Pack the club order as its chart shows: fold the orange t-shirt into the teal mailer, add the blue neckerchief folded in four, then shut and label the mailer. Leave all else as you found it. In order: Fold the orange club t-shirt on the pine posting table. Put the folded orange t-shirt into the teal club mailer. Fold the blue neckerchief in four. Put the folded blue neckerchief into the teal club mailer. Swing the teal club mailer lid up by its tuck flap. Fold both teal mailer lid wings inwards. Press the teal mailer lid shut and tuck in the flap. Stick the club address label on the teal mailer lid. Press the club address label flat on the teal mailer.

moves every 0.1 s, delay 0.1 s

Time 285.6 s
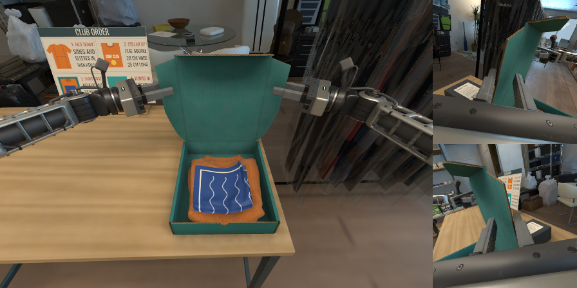C542 R539561376410498544544498590030e606557281 L468561376589499545545502411030e392551284 E500542

R498500494500511501494 L501500494500488500494
R497500495500513501500 L502500496500487500500
R496500495500514500494 L505500496500486499494
R494500495500514500500 L506500496500486499500
R495501497500514501500 L506500496500486500497
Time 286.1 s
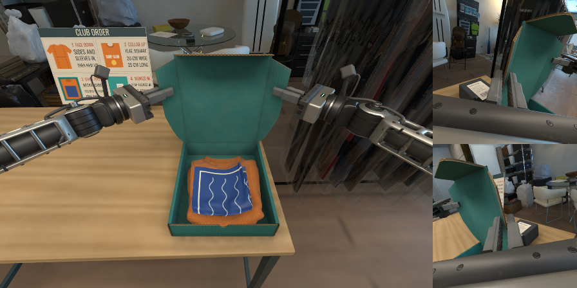C542 R539560373425498567567498575010e612559273 L468561373574498568568502426010e387556277 E500542

R494501497500513501500 L507500497501486500500
R495501498499513500500 L506500498501487500503
R494501499499512500500 L505500499500488499500
R494501499500512501500 L505500499500488499500
R494501499500512501500e492514500 L506500498500488500500
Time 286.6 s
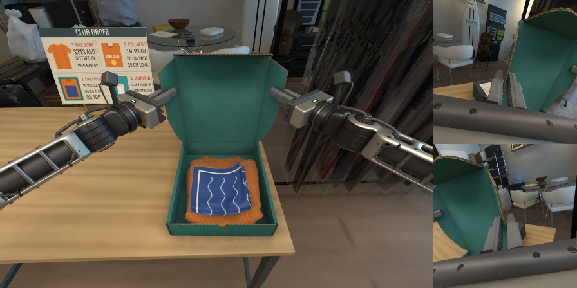C542 R538560372445498583583499555009e613562269 L470561372554498584584501446008e391569273 E500542

R495501499500512500497e490514502 L506500498500488500500
R495501498500512500500 L506500498501488499500
R495501498500512501500 L505500498501488499500
R494501499500512501500 L505501499500487500500
R494501500500513500500 L506500500500487500500
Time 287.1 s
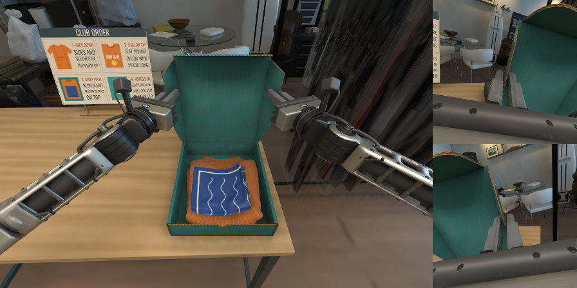C542 R536561371466497594594500534009e608569270 L471561371532497595595501468008e401581272 E500542

R494501501500513500500 L506500500500487499500
R496501501499514500500 L505501500500486499500
R496501500499513501506 L505500500500487500497
R497501500500507501500 L504500501500493500500
L502500501500498500506
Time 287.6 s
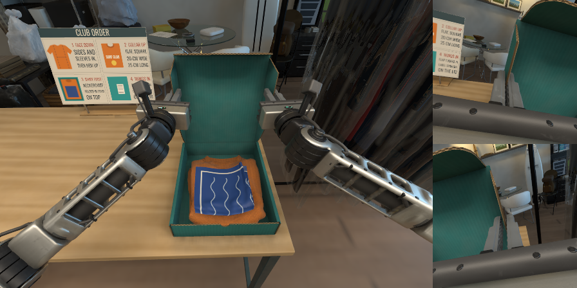C542 R534561371490497599599501510008e598576275 L473561371509498600600500491003e415590273 E500542

hold
hold
R500500500500500500500 L500500500500500500500
hold
hold
